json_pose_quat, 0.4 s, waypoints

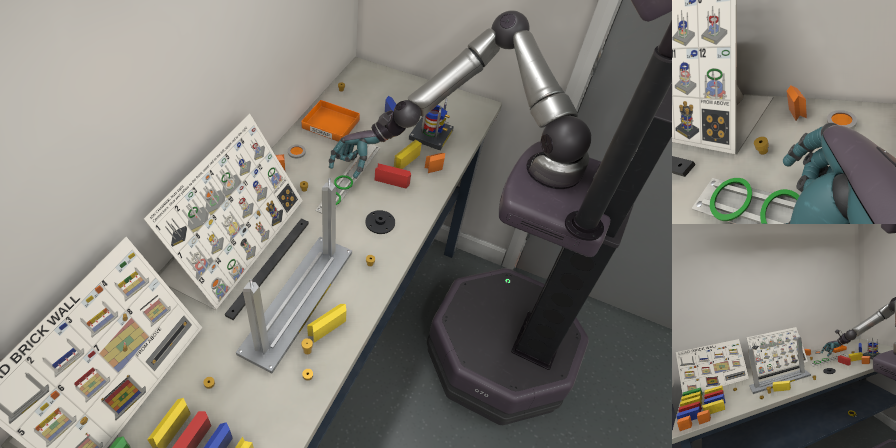R 593 173 65, -1 69 -73, 100 4 2, 42, tips 15 8 124, 15 87 126, 7 43 74, -10 40 66, -21 39 60. Base. Camera -4 1250 1258, 33 -56 -76, -86 -51 0
{"arm": {"position": [0.593, 0.173, 0.065], "rotation": [0.260, -0.643, -0.671, -0.263], "gripper": 0.042, "thumb": [0.015, 0.008, 0.124], "index": [0.015, 0.087, 0.126], "middle": [0.007, 0.043, 0.074], "ring": [-0.010, 0.040, 0.066], "little": [-0.021, 0.039, 0.060]}, "base": [0.000, 0.000, 0.000]}

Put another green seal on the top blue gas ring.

{"arm": {"position": [0.592, 0.173, 0.019], "rotation": [0.256, -0.644, -0.672, -0.262], "index": [0.015, 0.086, 0.125], "middle": [0.007, 0.044, 0.073], "little": [-0.022, 0.039, 0.059]}}
